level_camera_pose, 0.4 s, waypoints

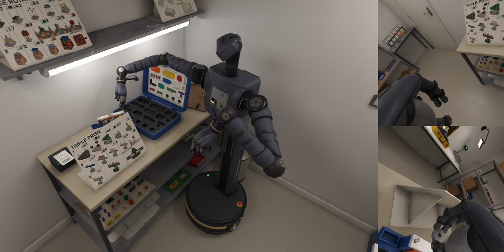R -442 937 1352, -26 93 -25, 35 -15 -93, 17, tips 14 31 124, 24 62 126, 6 64 125, -10 43 56, -22 42 51. L 71 803 790, 0 100 0, 94 0 33, 21, tips 15 -29 125, 24 -65 125, 7 -65 125, -10 -41 66, -21 -39 60. Base. Camera 1192, 1 64 77, 100 -2 0
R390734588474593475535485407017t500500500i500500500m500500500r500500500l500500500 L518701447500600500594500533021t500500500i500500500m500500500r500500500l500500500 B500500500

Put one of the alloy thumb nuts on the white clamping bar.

R389737588486597481555492417002t501518494i498490497m501492497 L518701447500600500594499533022l499500499
